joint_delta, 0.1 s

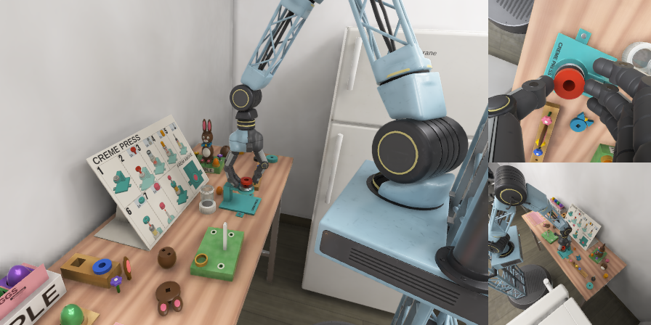R joints 29 30 26 129 -18 31 -27, 527 -43 116, -9 6 -99, 79 61 -3, 38, tips 0 -33 177, 30 38 178, 0 29 178, -30 38 178. Torso joints 582. Base. Camera 54 672 603, 50 -74 -45, -82 -57 3

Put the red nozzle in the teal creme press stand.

R493508492503493487506485t500508498i500500501m500486496r500500501 B500500500
